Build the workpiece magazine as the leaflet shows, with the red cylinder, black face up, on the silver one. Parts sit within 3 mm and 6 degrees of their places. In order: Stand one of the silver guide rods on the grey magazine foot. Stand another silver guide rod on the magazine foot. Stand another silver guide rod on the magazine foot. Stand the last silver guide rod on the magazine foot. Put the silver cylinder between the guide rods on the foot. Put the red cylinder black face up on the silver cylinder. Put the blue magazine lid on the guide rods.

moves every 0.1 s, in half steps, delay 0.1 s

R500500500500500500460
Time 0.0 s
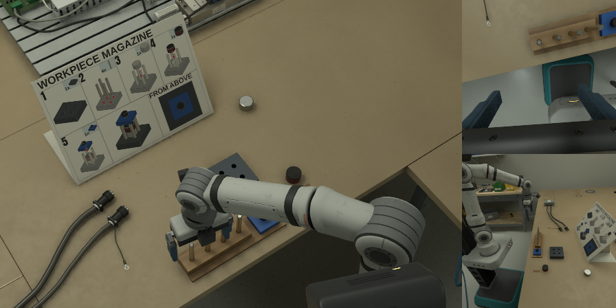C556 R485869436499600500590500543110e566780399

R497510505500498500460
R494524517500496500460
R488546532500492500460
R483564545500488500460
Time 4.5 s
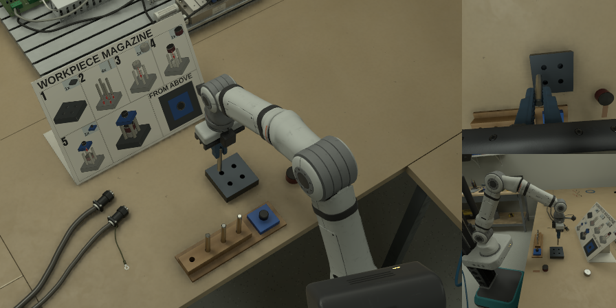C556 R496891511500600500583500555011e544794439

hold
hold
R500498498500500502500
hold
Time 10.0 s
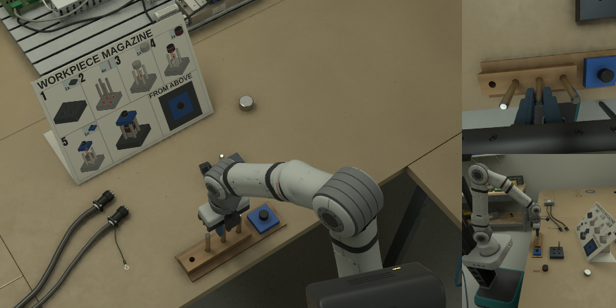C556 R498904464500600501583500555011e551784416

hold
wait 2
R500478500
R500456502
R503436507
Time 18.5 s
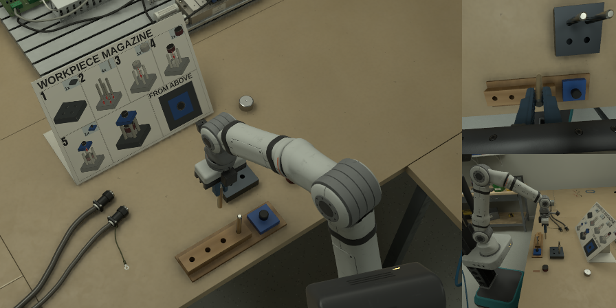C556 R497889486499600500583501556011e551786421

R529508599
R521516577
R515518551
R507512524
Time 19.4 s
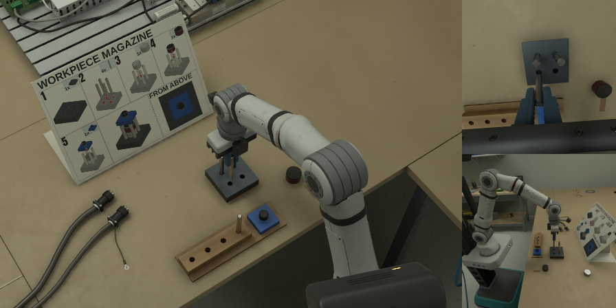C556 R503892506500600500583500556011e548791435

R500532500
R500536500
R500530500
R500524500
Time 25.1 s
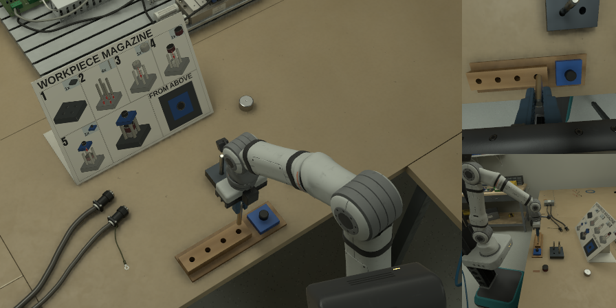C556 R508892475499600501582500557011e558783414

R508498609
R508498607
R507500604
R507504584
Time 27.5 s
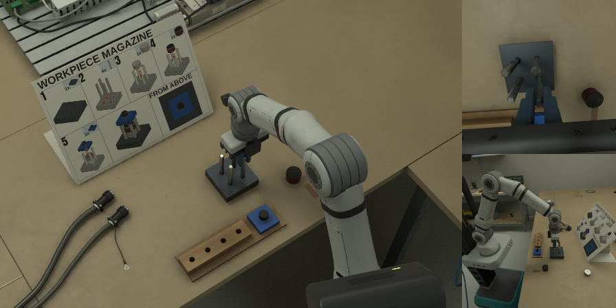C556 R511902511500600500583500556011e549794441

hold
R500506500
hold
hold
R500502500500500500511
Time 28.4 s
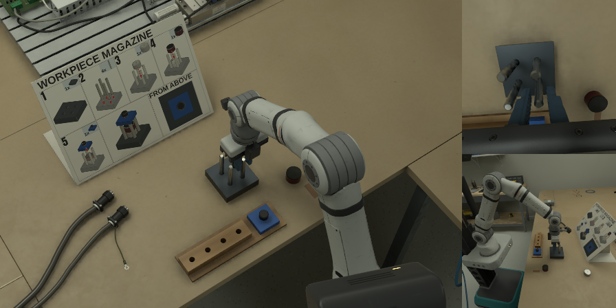C556 R511905511500600501583500556022e548795442

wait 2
R500496500
R500478500
R500456502
R502434511
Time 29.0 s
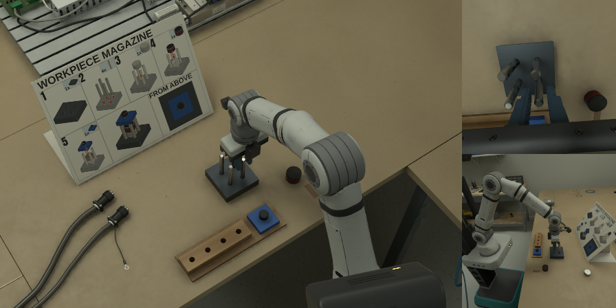C556 R511903511500600501583500556022e548794441

R502428527
R504448563
R503472593498500500536
R505492612
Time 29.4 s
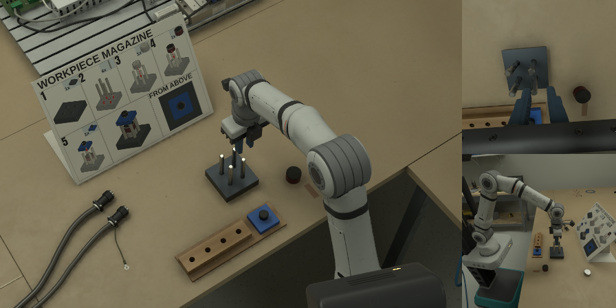C556 R511890517499600501583500557022e550794441

R505496612
R507498610
R505502612502500502500
R505510612
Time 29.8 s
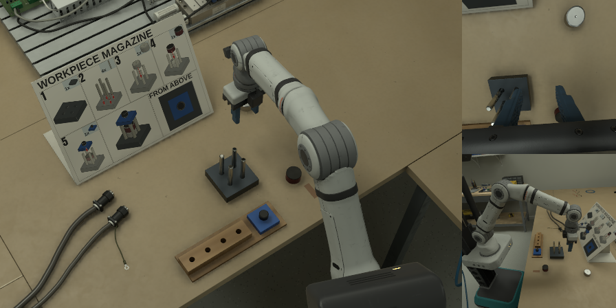C556 R512889540500600500583500556052e547805457

R505518610
R506540600
R503564585
R502586562
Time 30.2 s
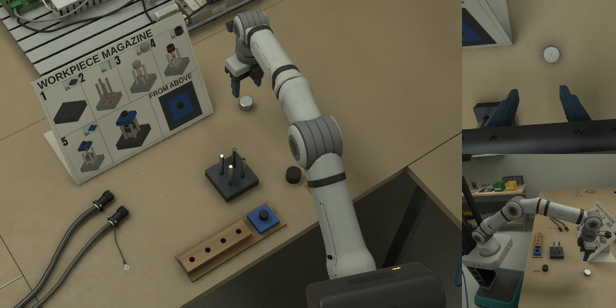C556 R513893563499600500583501556058e545826475

R501596541
R501584521
R500560508
R500530502
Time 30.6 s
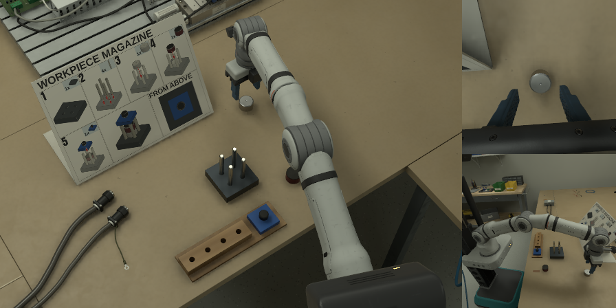C556 R514911572499600500583501556058e544843484

R500510500
hold
hold
R503512497
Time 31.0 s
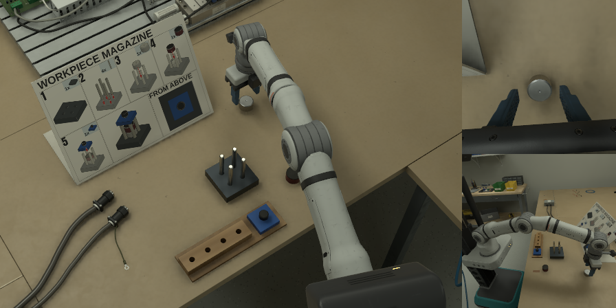C556 R514915573499600500583501556058e544844485

R503528495
R503534497
R502532498
R502520500
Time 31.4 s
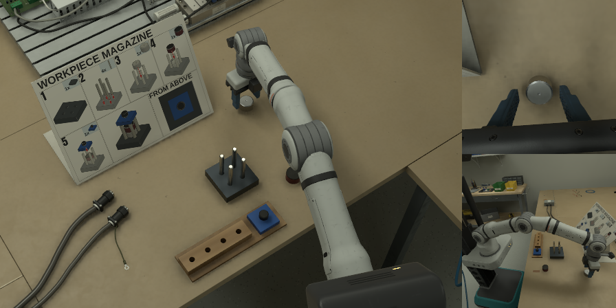C556 R514920572499600500583501556058e544844485

hold
R500500500
R500500500500500498460
R500500500500500498460
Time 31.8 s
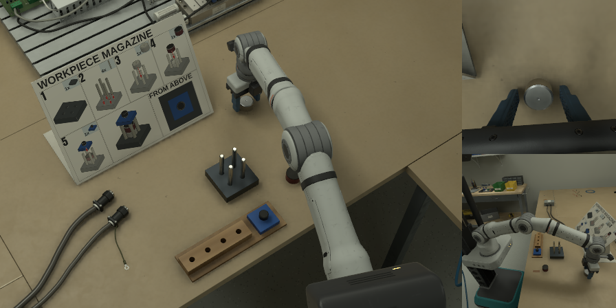C556 R514922572499600500583501556058e544844485

R498500500500500500460
hold
R500498498500500500460
R500500498500500500460
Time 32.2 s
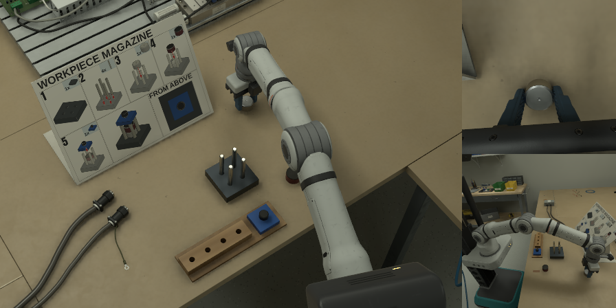C556 R514922572499600500583500556040e543845485

R500500500
hold
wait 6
R500500498
hold
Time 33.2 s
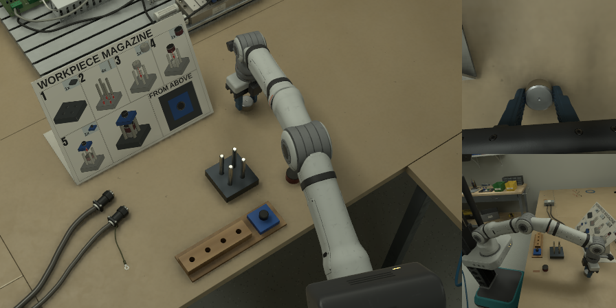C556 R514922572499600500583500556039e543845485

hold
hold
R500478500
R500452498
R499418494
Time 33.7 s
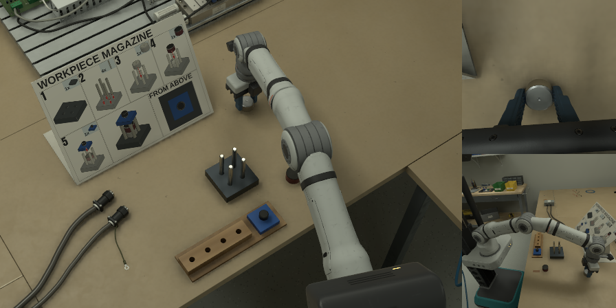C556 R514922572499600500583500556039e543844485

R497398485
R495392468
R492400447
R487420423
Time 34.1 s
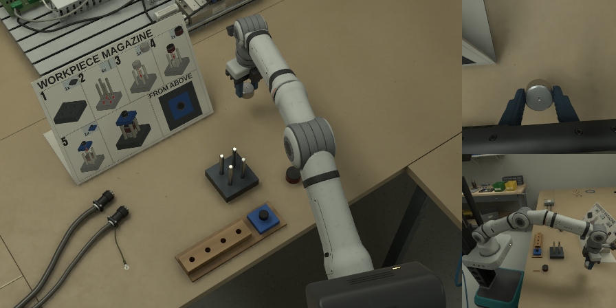C556 R514903569499600501583500556039e544834480

R485442404
R484470392
R481486387
R481496385
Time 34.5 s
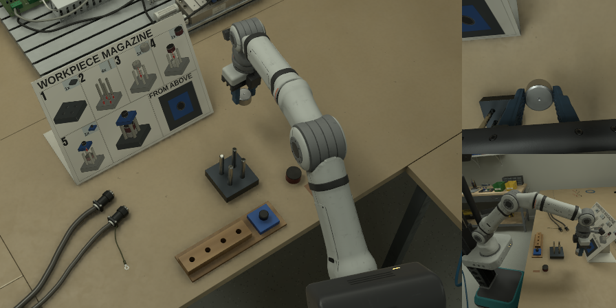C556 R511890550499600501583500556039e545813465

R481498385
R481500385
R482502391
R486504411
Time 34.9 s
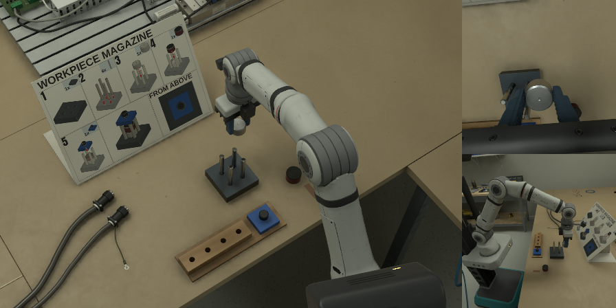C556 R507890526499600501583500556039e546798448

R490504436
R493504468
R496500489
hold
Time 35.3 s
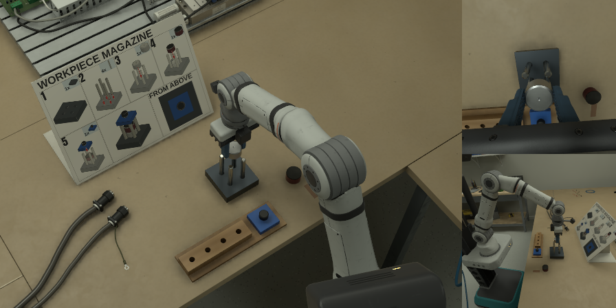C556 R504891512499600501583500556039e548793439

hold
hold
R500514502
R500526502
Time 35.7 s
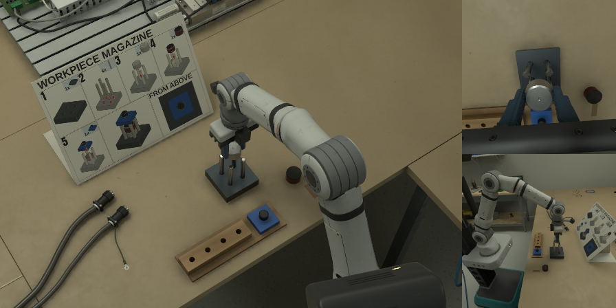C556 R504891512499600500583501556039e548793439

R500530500
R500528500
R500536500
R500546500
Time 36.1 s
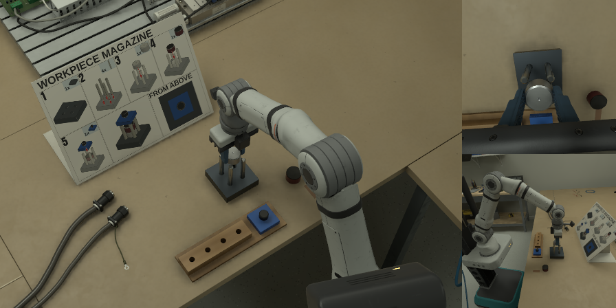C556 R504897512499600500583501556039e546794441

R500556500
R500558500
R500554500
R500544500
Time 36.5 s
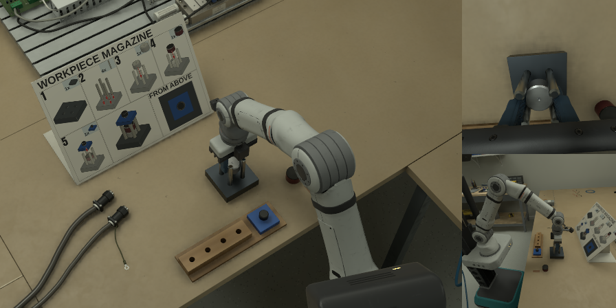C556 R504909512499600500583501556039e544798445

R500534498
R500526500
R500514500
hold
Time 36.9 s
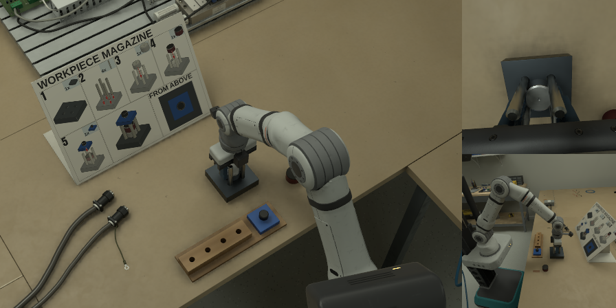C556 R504916512499600500583501556039e542800448

hold
R502502500500500500510
R502502500500500500509
hold
hold
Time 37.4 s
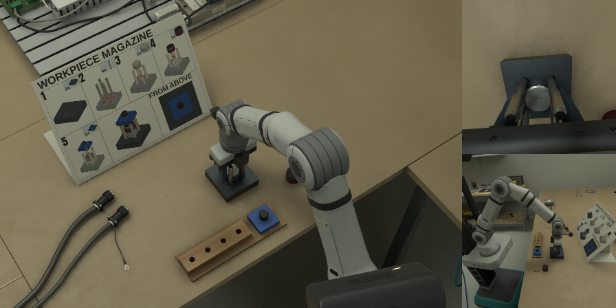C556 R504916512499600500583500556046e542800448

hold
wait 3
R500480498
R500458498
R500434500
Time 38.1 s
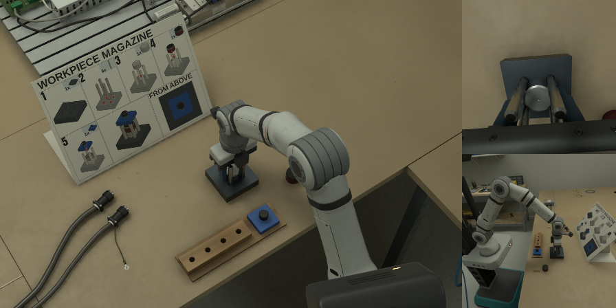C556 R504915512499600500583501556048e542800448

R500420500
R500414500
R506416499
R536434502
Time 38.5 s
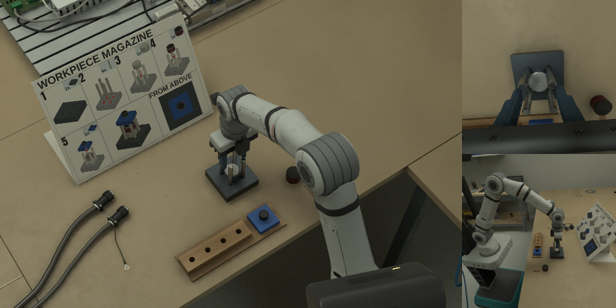C556 R504900512499600500583500556048e546795442

R573456502500500500510
R598478504
R604492503
R605502506
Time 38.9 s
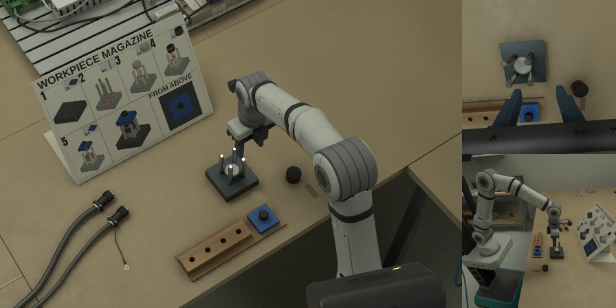C556 R517889513499600501583501556053e554790436

R603512505
R585540503
R563572502
R538594503
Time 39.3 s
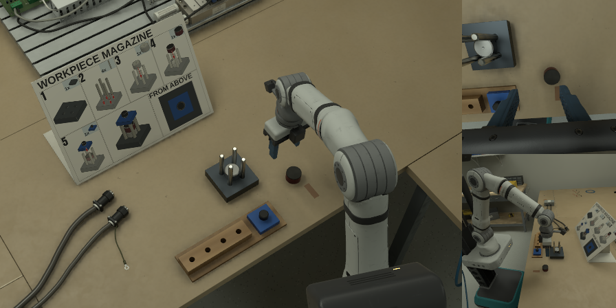C556 R537893514499600501583501556058e561789435

R522596501500502498500
R510580500
R504556499
R500528500
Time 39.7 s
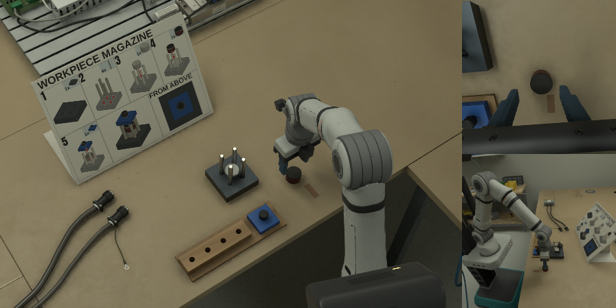C556 R543911514500600500583500556058e561793444

hold
R500500500
hold
R500502500
R502512500
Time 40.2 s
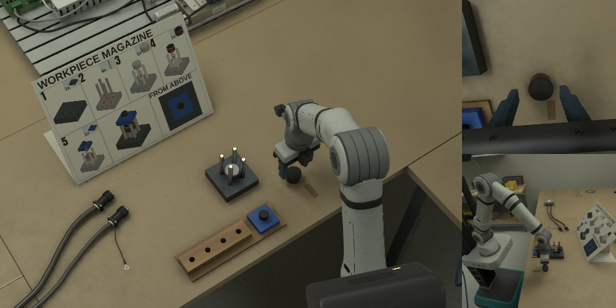C556 R543915514500600501583500556058e560794446

R506526501
R506534501
R502534500
R500520500
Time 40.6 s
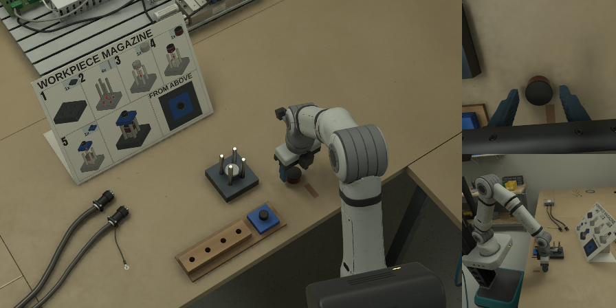C556 R544920514500600500583500556058e560796449

R500508500
hold
R500498500500500502460
R500498500500500502460
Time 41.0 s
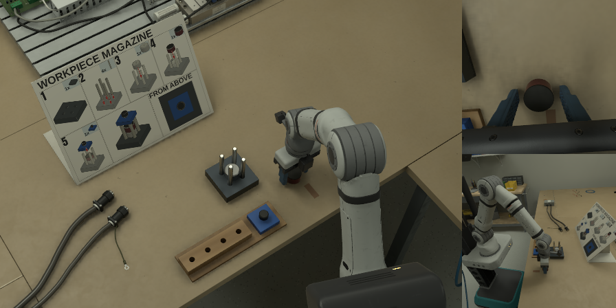C556 R544922514500600501583500556058e560797450

R500500500500500500460
hold
R500500500500500500460
R500498500500500500460
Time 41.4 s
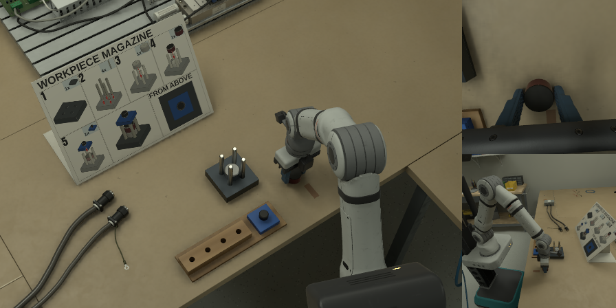C556 R544922514499600500583500556040e560797450

hold
hold
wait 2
R500480500
R500458500
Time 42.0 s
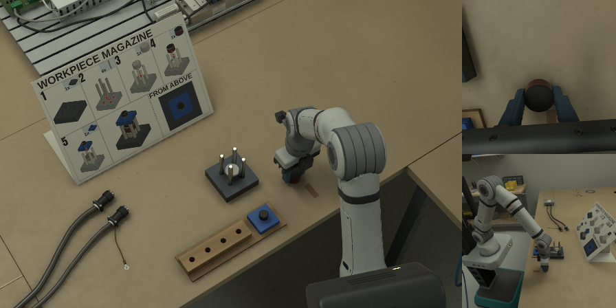C556 R544922514499600500583500556039e560797450

R496430499
R490412498
R480402497
R466404498
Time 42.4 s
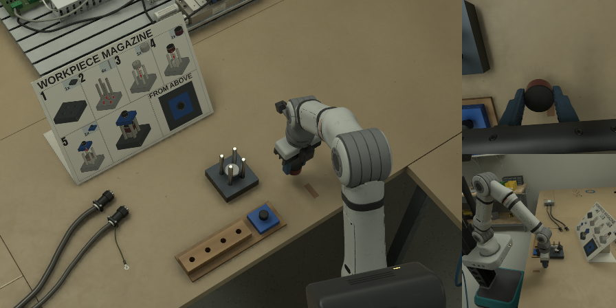C556 R543909514499600501583500556039e561792443

R445418498
R425436495
R409460495
R400480496
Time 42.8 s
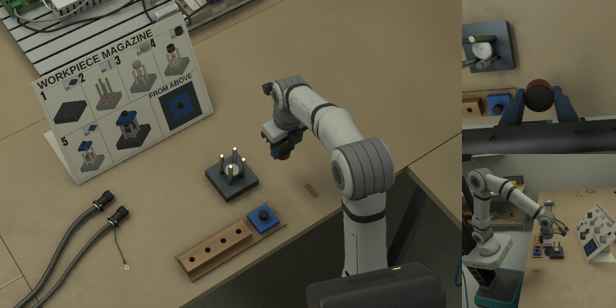C556 R532892514499600501583500556039e559789435

R397496495
R400500496
R421504496
R445506498
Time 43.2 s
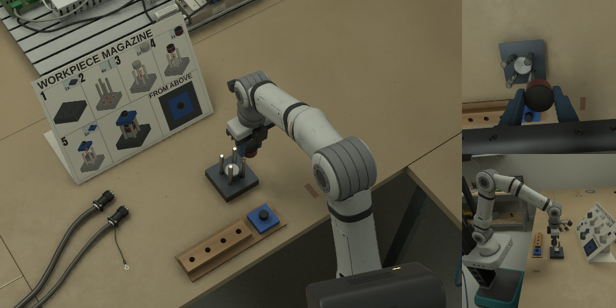C556 R512890513500600500583500556039e551792437

R472504498
hold
hold
hold
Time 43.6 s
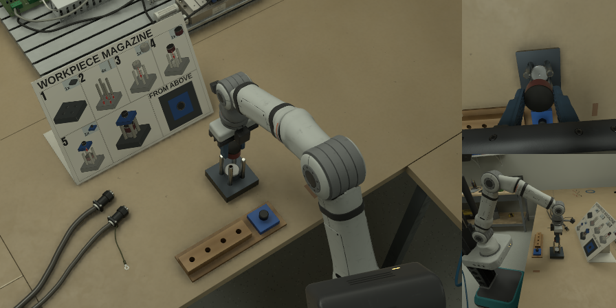C556 R504891512499600500583501556039e547793439

hold
R502514500
R502528500
R500534500
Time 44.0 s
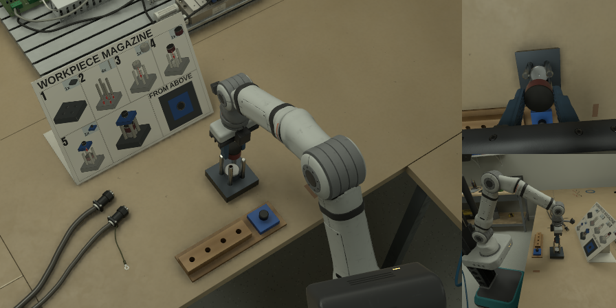C556 R504893512499600500583501556039e547793439

R500532500
R500538498
R500546500
R500548500
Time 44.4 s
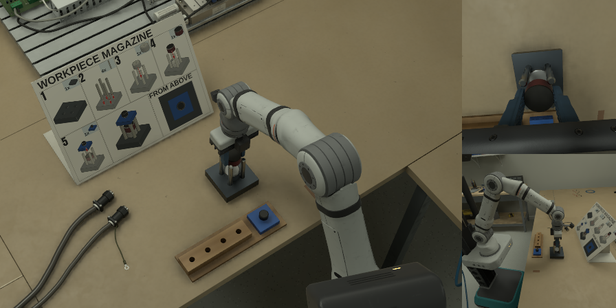C556 R504900512499600500583501556039e546795441

R500544500
R500538500
R500528500
R500514500
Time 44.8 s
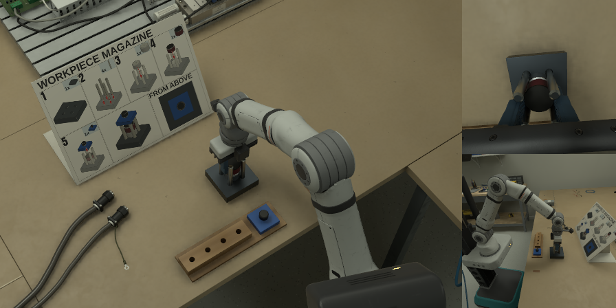C556 R504909512499600500583501556039e544798445

hold
hold
R500504498500500500510
R500504498500500500509
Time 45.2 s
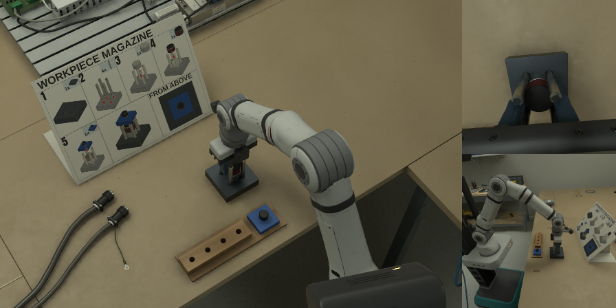C556 R504910512499600500583501556039e543798446

R500502500
hold
hold
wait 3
R500478500
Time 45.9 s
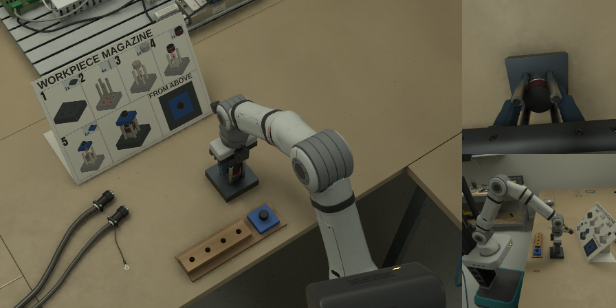C556 R504910512499600500583501556048e543798446

R500454500
R500428498
R503418495
R519424470
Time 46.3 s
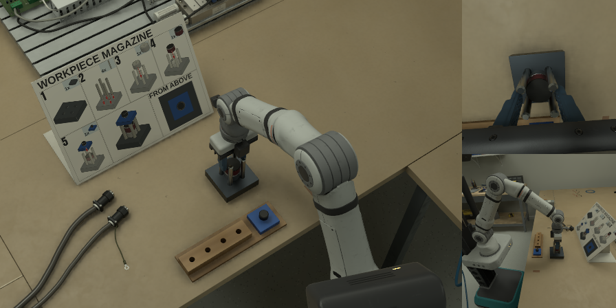C556 R504902512499600501583501556048e545796442

R539442439500500500494
R552466416
R556488406
R556516408
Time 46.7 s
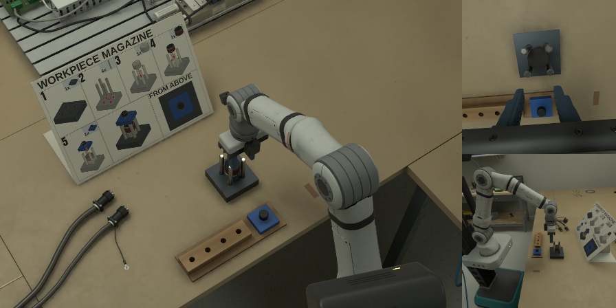C556 R511890502499600501583501556042e553788429

R553540414498500498500
R540568433
R527584455
R514580476
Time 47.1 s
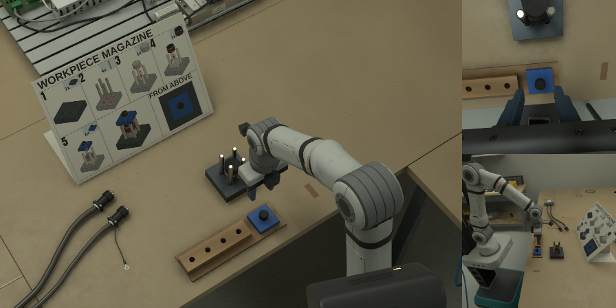C556 R521897484499600501583500556042e559783419

R507560489
R503532497
hold
R500500500
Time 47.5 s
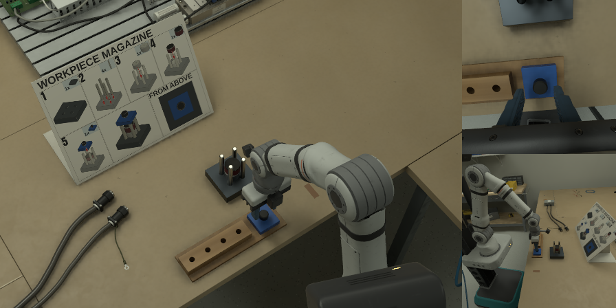C556 R523910481500600500583500556042e556785424

hold
R500502500
R502514502
R502526502
R502532502
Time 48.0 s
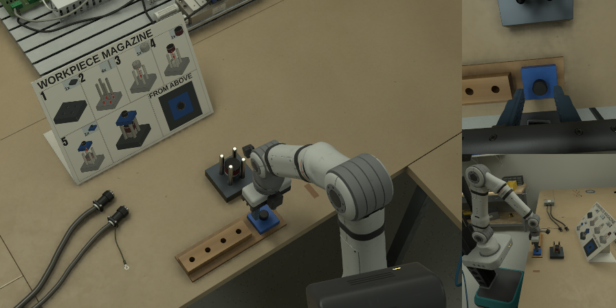C556 R523911481500600500583500556042e556786424

R500530500
R500518500
R500506500
hold
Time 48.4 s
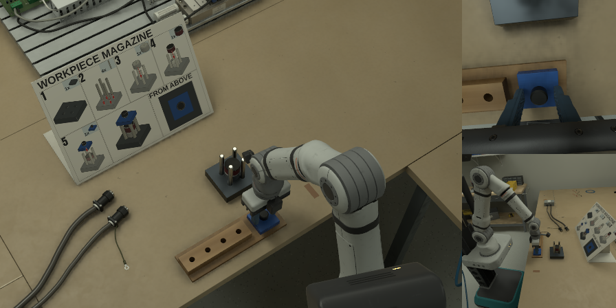C556 R523917482500600500583500556042e554787429

R500500500500500500460
R500500502500500500460
R500500500500500500460
hold
